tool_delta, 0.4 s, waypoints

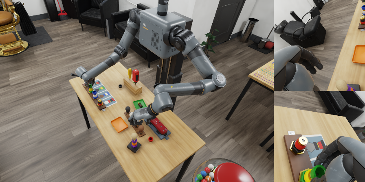R -389 980 1082, -3 99 -11, 27 12 95, 23, tips 16 26 123, 25 65 124, 6 67 124, -14 42 57. L 30 777 558, 0 100 0, 100 0 -9, 58, tips 17 -10 124, 27 -84 125, 6 -85 125, -13 -40 66. Base. Camera 1064, 1 69 72, 100 -1 0

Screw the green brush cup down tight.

R499500502499501514485t508545476i498476490m500476488r500499500 L500500500500501500501t500500500i500500500m500499500r500500499 B500500500
